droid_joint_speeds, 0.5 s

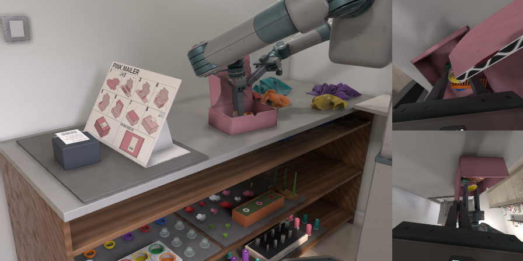R joints 58 63 -88 98 -36 36 -78, 568 -220 997, 17 86 -48, -93 30 20, 6. L joints 61 8 -86 87 -112 84 -55, 522 -77 895, -10 -9 -99, 74 -67 -1, 57. Torso joints 872. Base. Camera -246 1227 1381, 57 -74 -35, -79 -61 2

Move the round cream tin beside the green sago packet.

[0.00, 0.00, 0.00, 0.00, 0.00, 0.00, 0.00, 1.00, -0.02, 0.00, -0.02, -0.03, -0.02, -0.03, -0.02, 0.57, 0.000, 0.000, 0.000, 0.000]
